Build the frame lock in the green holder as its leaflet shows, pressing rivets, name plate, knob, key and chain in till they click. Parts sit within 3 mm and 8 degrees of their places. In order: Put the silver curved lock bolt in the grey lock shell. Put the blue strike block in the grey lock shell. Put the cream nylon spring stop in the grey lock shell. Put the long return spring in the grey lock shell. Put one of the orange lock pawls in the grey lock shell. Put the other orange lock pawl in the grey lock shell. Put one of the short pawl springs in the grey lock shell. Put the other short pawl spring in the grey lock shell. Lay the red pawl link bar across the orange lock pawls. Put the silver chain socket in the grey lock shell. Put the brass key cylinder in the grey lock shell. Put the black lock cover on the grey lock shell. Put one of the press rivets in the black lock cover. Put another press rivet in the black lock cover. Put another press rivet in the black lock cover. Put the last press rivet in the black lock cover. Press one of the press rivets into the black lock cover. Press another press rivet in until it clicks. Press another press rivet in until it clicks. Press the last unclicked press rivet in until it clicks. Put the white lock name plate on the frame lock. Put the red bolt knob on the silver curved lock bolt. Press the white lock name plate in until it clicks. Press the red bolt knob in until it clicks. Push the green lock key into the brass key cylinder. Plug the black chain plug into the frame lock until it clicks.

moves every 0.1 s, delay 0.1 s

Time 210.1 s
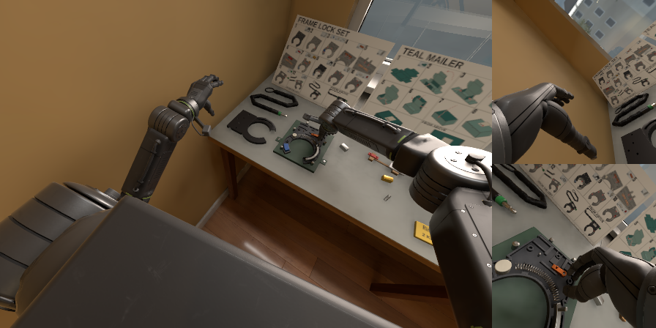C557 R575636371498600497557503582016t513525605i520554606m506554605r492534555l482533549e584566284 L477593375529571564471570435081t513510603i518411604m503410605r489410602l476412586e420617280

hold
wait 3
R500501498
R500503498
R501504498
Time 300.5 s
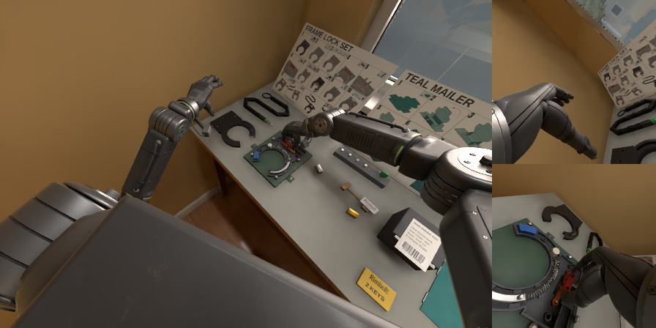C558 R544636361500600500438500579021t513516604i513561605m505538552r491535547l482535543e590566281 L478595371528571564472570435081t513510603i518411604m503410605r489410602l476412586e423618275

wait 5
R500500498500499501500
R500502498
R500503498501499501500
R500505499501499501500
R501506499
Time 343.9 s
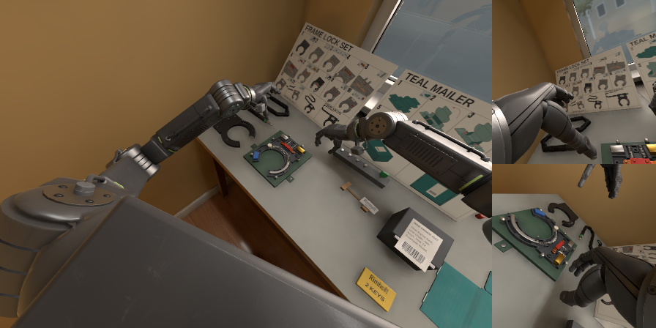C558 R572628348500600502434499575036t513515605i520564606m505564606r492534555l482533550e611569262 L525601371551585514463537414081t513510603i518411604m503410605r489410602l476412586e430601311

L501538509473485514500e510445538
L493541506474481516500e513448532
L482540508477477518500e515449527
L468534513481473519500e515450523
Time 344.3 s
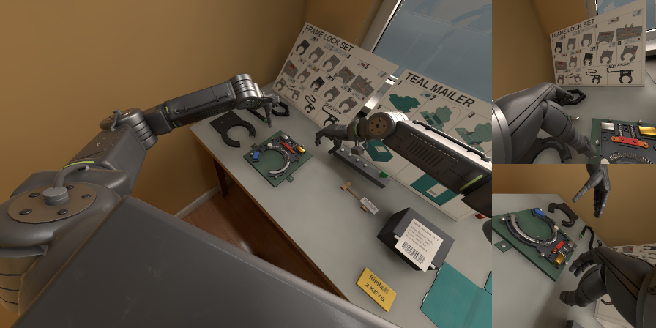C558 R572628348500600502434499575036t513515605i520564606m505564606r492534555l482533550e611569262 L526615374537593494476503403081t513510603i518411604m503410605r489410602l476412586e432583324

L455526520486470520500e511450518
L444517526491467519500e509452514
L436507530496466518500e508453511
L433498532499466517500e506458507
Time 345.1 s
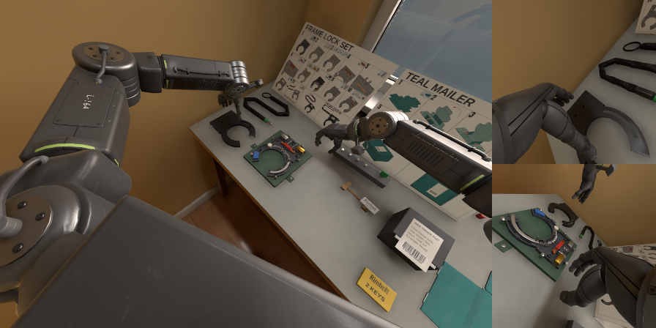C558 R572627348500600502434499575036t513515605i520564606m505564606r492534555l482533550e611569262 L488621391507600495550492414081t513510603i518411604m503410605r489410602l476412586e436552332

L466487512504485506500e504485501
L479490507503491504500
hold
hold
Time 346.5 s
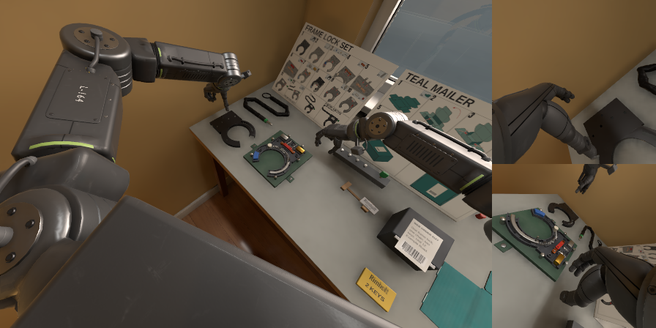C558 R572628348500600502434499575036t513515605i520564606m505564606r492534555l482533550e611569262 L476618396500600500565500424081t513510603i520411604m505410605r491467563l482468565e436546332

Ll500500496
L500506499r500500499
L499516500
L499529500l500499499
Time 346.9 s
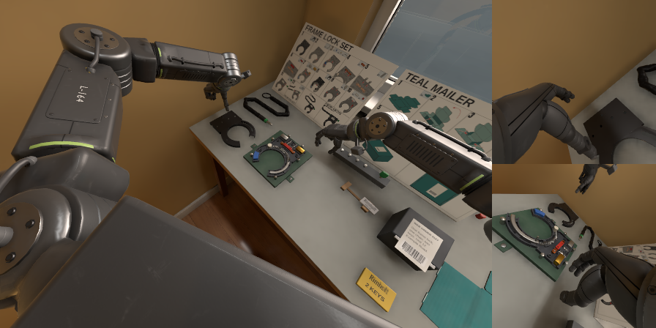C558 R572628348500600502434499575036t513515605i520564606m505564606r492534555l482533550e611569262 L476618396500600500565500424081t513511603i520411604m505410605r491466556l482468551e436546332

L499540501500499500500
L499543501e517522504
L499540501
L499531500500500501500
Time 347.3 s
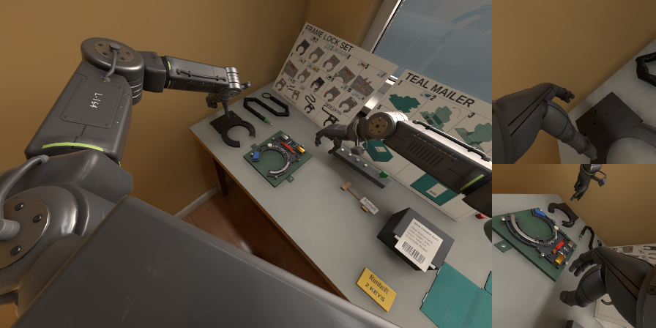C558 R572628348500600502434499575036t513515605i520564606m505564606r492534555l482533550e611569262 L476630397500600500565500424081t513511603i520411604m505410605r491466555l482467550e440552333

L499522499
L499513499
L500506499
L500502499
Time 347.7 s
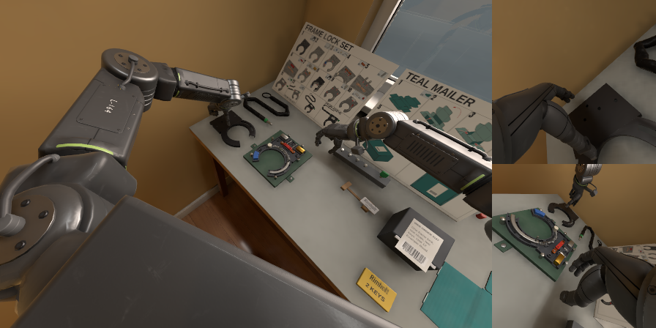C558 R572627348500600502434499575036t513515605i520564606m505564606r492534555l482533550e611569262 L476639397499600499565500424081t513511603i520411604m505410605r491466555l482467550e443557333

hold
hold
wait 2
L504502501
L508505503501501499500
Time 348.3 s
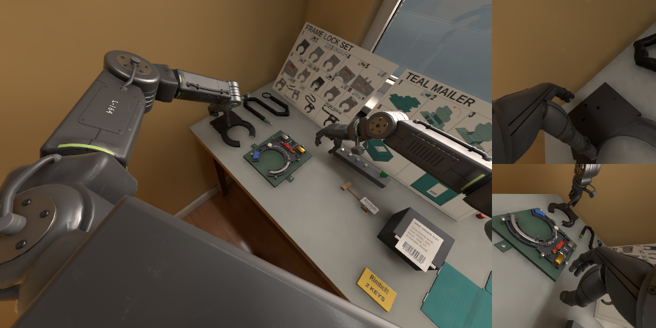C558 R572627348500600502434499575036t513515605i520564606m505564606r492534555l482533550e611569262 L476639397499600500565500424081t513511603i520411604m505410605r491466555l482467550e443557333

L511511505
L510514505501502499500
L507514503
L503510501
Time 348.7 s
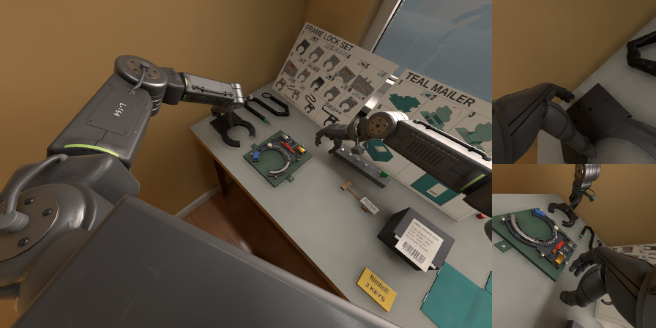C558 R572627348500600502434499575036t513515605i520564606m505564606r492534555l482533550e611569262 L479643399500600500564500424081t513511603i520411604m505410605r491466555l482467550e447560334

hold
hold
hold
L500499499
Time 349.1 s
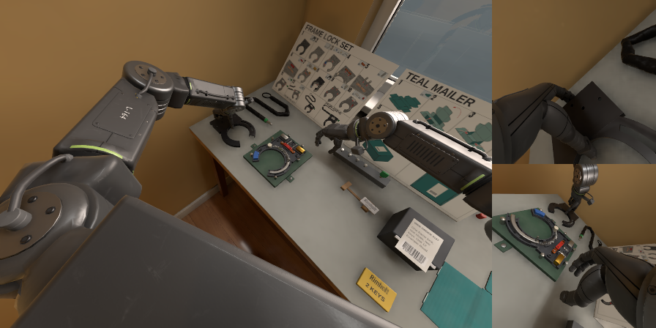C558 R572627348500600502434499575036t513515605i520564606m505564606r492534555l482533550e611569262 L480645399500600500564500423081t513511603i520411604m505410605r491466555l482467550e448562334

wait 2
Lt500495501i500508501m500505500
hold
Li500507501m500505500
Li500499500m500505500
Li500499500m500505500
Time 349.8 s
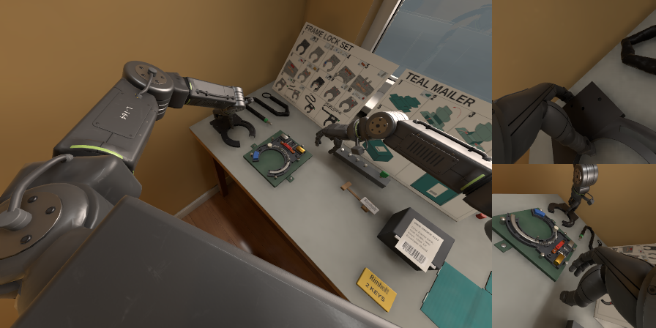C558 R572627348500600502434499575036t513515605i520564606m505564606r492534555l482533550e611569262 L480645399500600500564500423079t513508604i520417605m505416605r491466555l482467550e448562334

Lm500505500
Lt500493502i500504501m500502501
Lt500487502i500507501m500504500r500500498l501500498
Lt500481502i500509501m500507500
Lt500481502m500508500r500500497
Lt500483502m500509500l501500498
Li499509502r500500498
Lr500500498l500500498
hold
Lr500500498l500500498
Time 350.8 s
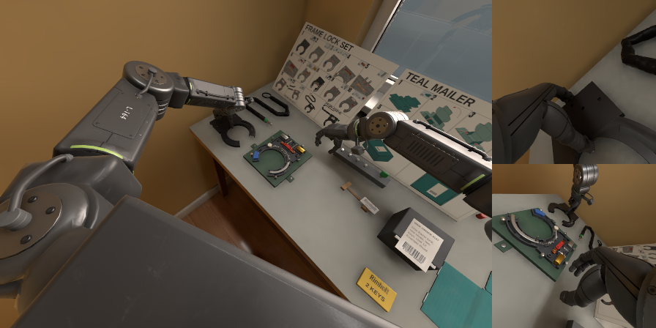C558 R572627348500600502434499575036t513515605i520564606m505564606r492534555l482533550e611569262 L480645399500600501564500423075t513505604i520417605m505417605r492466551l482467546e448562334

hold
Lr500500498l500499498
L500497499
L500495499
L500492499r500499499l500499499
L500490499
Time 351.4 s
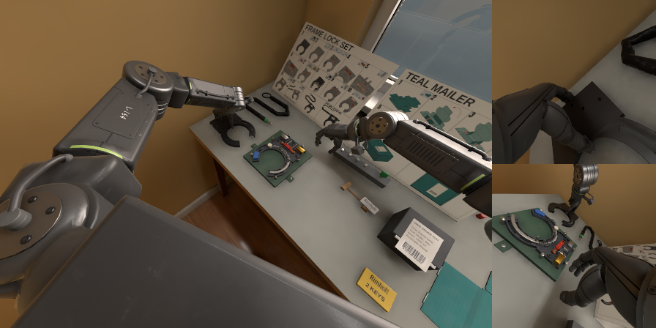C558 R572627348500600502434499575036t513515605i520564606m505564606r492534555l482533550e611569262 L480645399500600500564500423075t513505604i520417605m505417605r492466549l482466544e448562334

L500488499
L500486498
L500485498r500499499
L501483497499502500500
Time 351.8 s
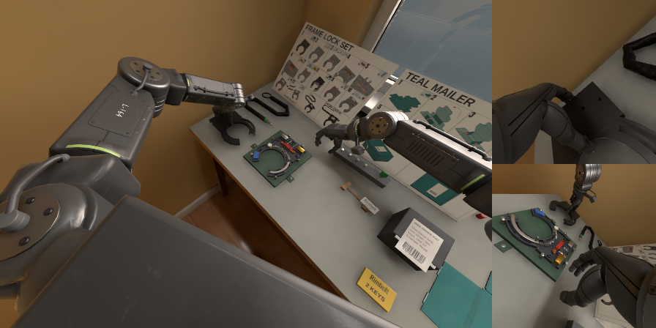C558 R572627348500600502434499575036t513515605i520564606m505564606r492534555l482533550e611569262 L480642399500600501564500423075t513505604i520417605m505417605r492466548l482465543e447560334

L504480496500506500500
L509477493500511500500e492483500
L516478489500516500500
L522481485500520500500
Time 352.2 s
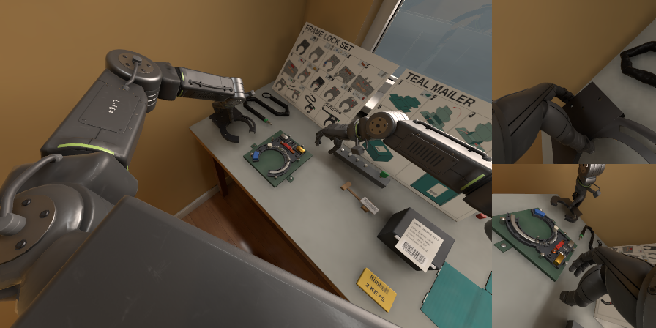C558 R572627348500600502434499575036t513515605i520564606m505564606r492534555l482533550e611569262 L481636398500600501559500419075t513505604i520417605m505417605r492465547l482465543e444556334

L529487481500523500500
L532492479499524500500
L534496477499524499500e502495501
L535498477499524499500e504496501
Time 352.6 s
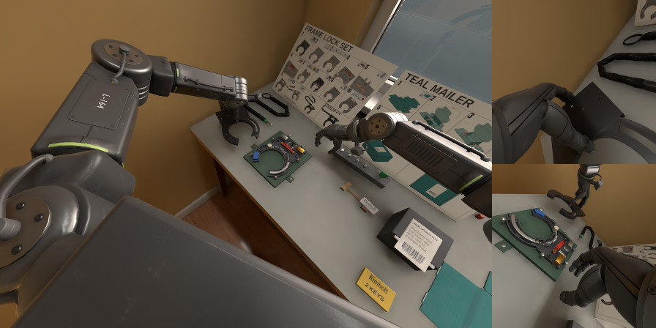C558 R572628348500600502434499575036t513515605i520564606m505564606r492534555l482533550e611569262 L490631393500600501538501407075t513505604i520417605m505417605r492465547l482465543e442552333

L536498476500523499500e507497501
L536498477500523500500e507498501
L536498476500523500500e508498501
L536498477500524500500e511499502
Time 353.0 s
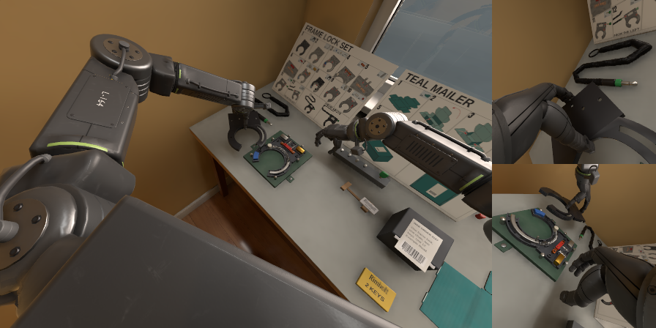C558 R572628348500600502434499575036t513515605i520564606m505564606r492534555l482533550e611569262 L502631386500600500511500401075t513505604i520417605m505417605r492465547l482465543e443551334

L536498476500524499500e512499502
L535498477499524499500e513499502
L535499476499524499500e512498501
L535499476500524500500e516499502
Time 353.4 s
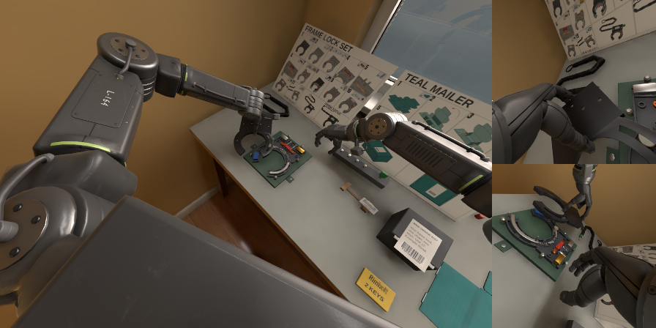C558 R572628348500600502434499575036t513515605i520564606m505564606r492534555l482533550e611569262 L514631378500600500483500401075t513505604i520417605m505417605r492465547l482465543e446550334

L536498476500524500500
L536497477500524499500
L535499477500524499500
L535499477500523499500
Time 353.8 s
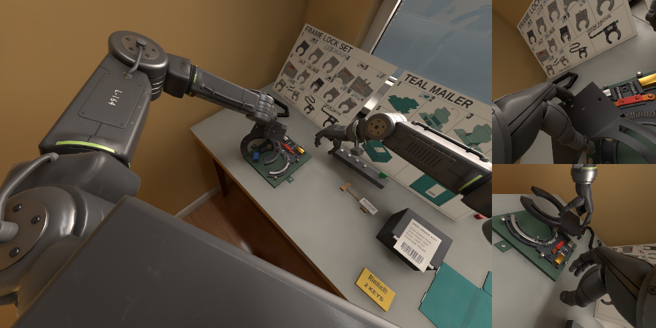C558 R572629348500600502434499575036t513515605i520564606m505564606r492534555l482533550e610569262 L526631371500600500457500410075t513505604i520417605m505417605r492465547l482465543e451550335

L532500479500522500500e521499500
L529502480499520500500e522499500
L524503484499517500500e519501500
Re498503502 L519503487500513499500e516501498
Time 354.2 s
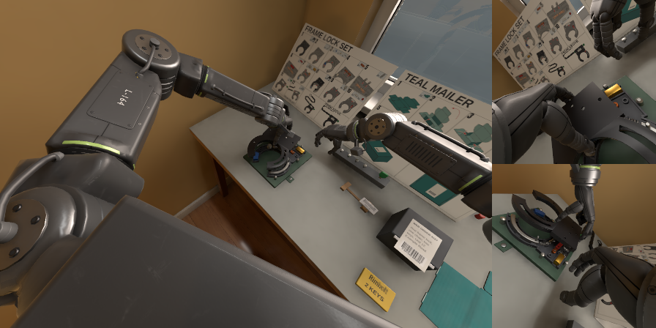C558 R572628348500600502434499575036t513515605i520564606m505564606r492534555l482533550e611569262 L537631364500600500435500424075t513505604i520417605m505417605r492465547l482465543e457549335

L513504490500509499500
L509504492500507499500
hold
hold
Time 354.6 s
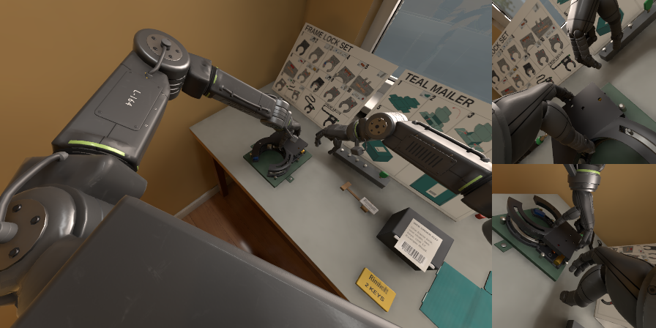C558 R572628348500600502434499575036t513515605i520564606m505564606r492534555l482533550e611569262 L543632360501600499425500434075t513505604i520417605m505417605r492465547l482465543e461549335

hold
hold
hold
hold
Lt501484502r499499500
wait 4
L499500499
L498500499
hold
L499499499
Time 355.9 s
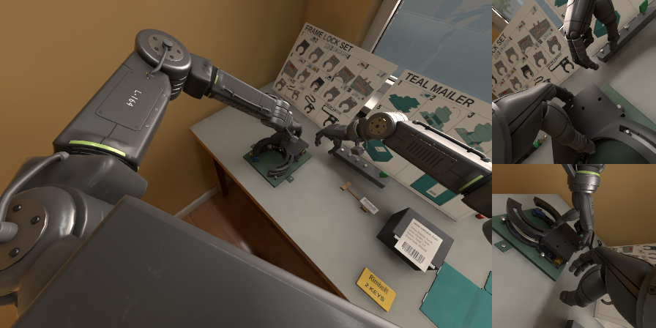C558 R572628348500600502434499575036t513515605i520564606m505564606r492534555l482533550e611569262 L543633360501600499424500435076t513505604i520417605m505417605r491464547l482465543e461549335

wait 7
L500501501
L500503502499500500500
L500505502
L500507500
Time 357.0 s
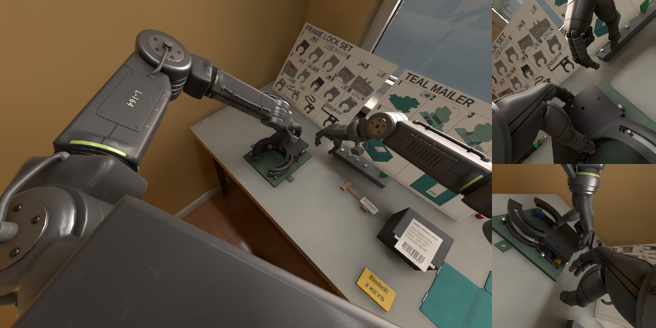C558 R572628348500600502434499575036t513515605i520564606m505564606r492534555l482533550e611569262 L543633361501600499424500435076t513505604i520417605m505417605r491464547l482465543e461550335

L500508499
L499508499
L499506499
L499505499
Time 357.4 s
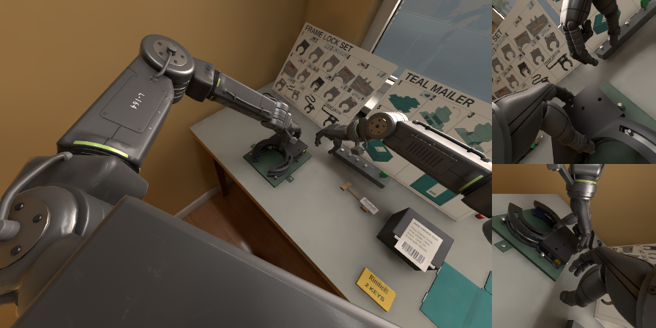C558 R572628348500600502434499575036t513515605i520564606m505564606r492534555l482533550e611569262 L543636361501600498424499435076t513505604i520417606m505417605r491464547l482465543e462552334

hold
hold
hold
hold
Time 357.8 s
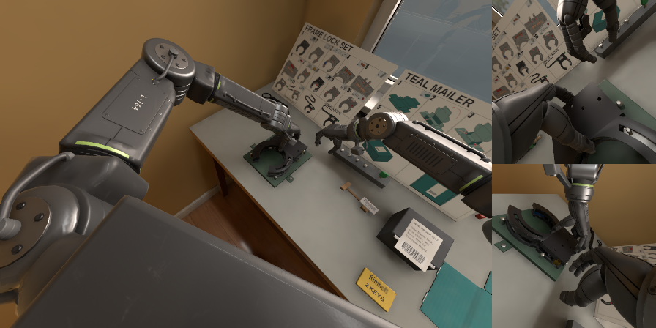C558 R572628348500600502434499575036t513515605i520564606m505564606r492534555l482533550e611569262 L543637361501600498424500435076t513505604i520417605m505417605r491464547l482465543e462553334

hold
L500500498501500501500
L501501498501501502500
L501502498
L500503499
L499503499501500500500
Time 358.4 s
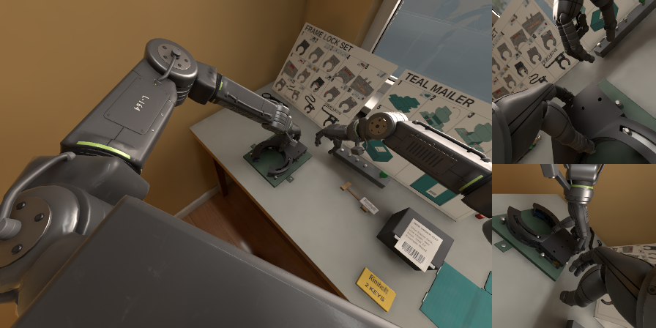C558 R572628348500600502434499575036t513515605i520564606m505564606r492534555l482533550e611569262 L544638361499600499424499435076t513505604i520417606m505417605r491464547l482465543e463553334

L499504499
L499503499
L499504499
hold
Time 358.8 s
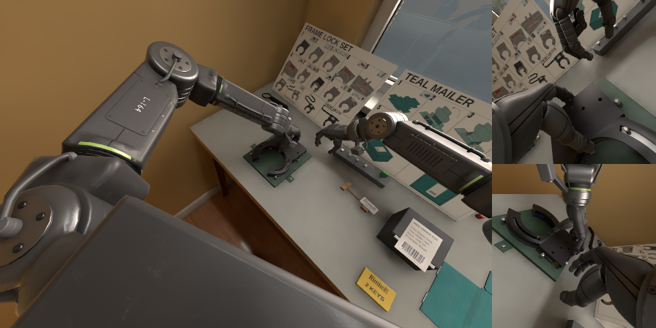C558 R572628348500600502434499575036t513515605i520564606m505564606r492534555l482533550e611569262 L544639361499600500424499435076t513505604i520417606m505417605r491464547l482465543e463554334

Lt499484502i500508501m499509501
hold
hold
hold
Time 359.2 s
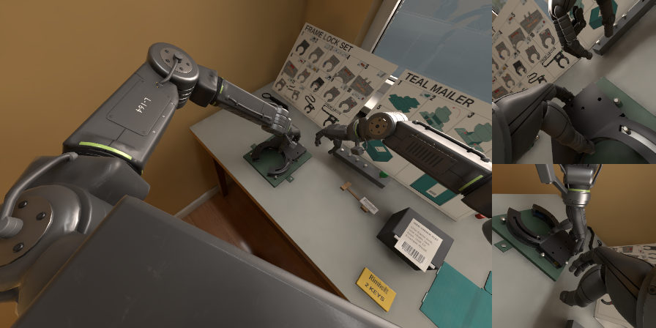C558 R572628348500600502434499575036t513515605i520564606m505564606r492534555l482533550e611569262 L544640361499600500424499435076t513506604i520417605m505417606r491464547l482465543e464555334

hold
L499500499500500499500
L498500498
hold
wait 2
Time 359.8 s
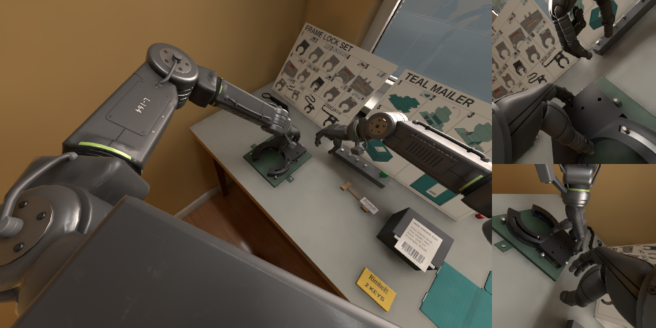C558 R572628348500600502434499575036t513515605i520564606m505564606r492534555l482533550e611569262 L543640360500600500424500435075t512506604i520417605m505417606r491464547l482465543e463555334

hold
hold
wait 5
L500499500499499500500
hold
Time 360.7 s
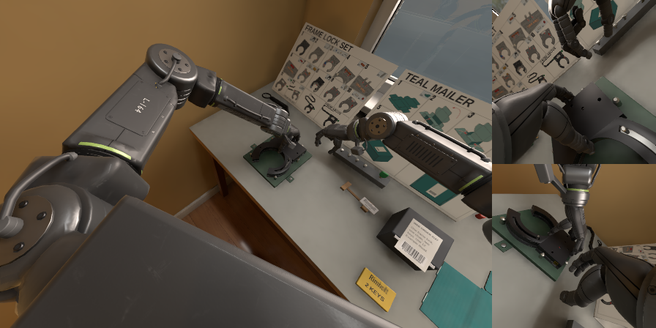C558 R572628348500600502434499575036t513515605i520564606m505564606r492534555l482533550e611569262 L543640360500600500424500435075t512506604i520417605m505417606r491464547l482465543e463555334

hold
L500499499
Lt501484502i499508501m501509500
hold
hold
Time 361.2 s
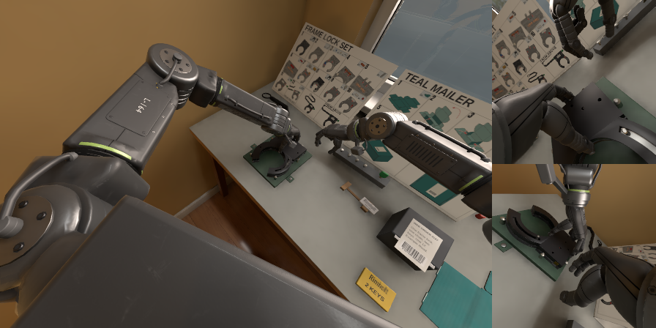C558 R572628348500600502434499575036t513515605i520564606m505564606r492534555l482533550e611569262 L544640361500600499424499435075t512506604i520418605m505417606r491464547l482465543e463555334

Lt501487502i499506501m500507500
Lt500495501i500502500m500503500
Lt500501500i500499500m500499500
Lt500501500i500499500m500499500
Lt500501500i500498500m500498500
Lt500501500i500498500m500498500
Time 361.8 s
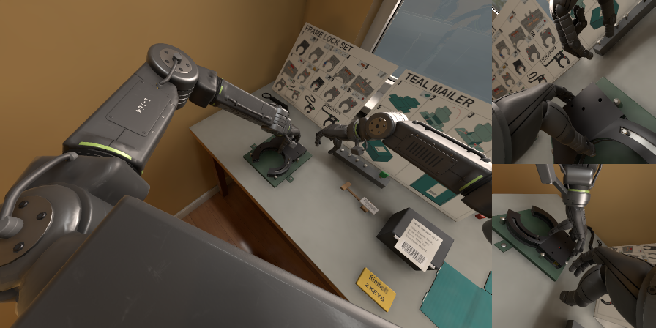C558 R572628348500600502434499575036t513515605i520564606m505564606r492534555l482533550e611569262 L544640361500600499424499435080t512508604i520415605m506415606r491464547l482465543e463555334

Lt500503499i500495499m500496500r500500501l500500501
Lm500496500r500502503
Lr500501502l501502504
Lr500501505l500501503
L499500499
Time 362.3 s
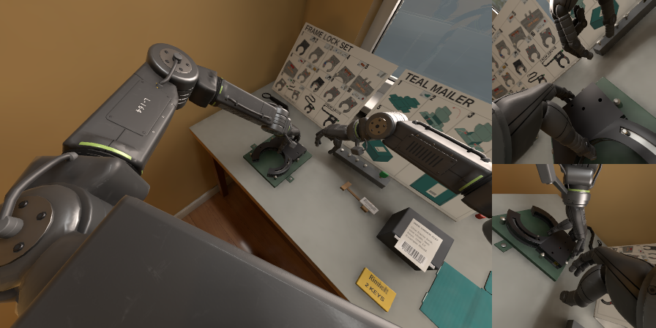C558 R572628348500600502434499575036t513515605i520564606m505564606r492534555l482533550e611569262 L544640361500600499424499435081t512511603i520411604m506411606r491465550l482466546e463555334

Lt501500500l501501502
Lr500500502l501501503
hold
Lm500499499r500500502
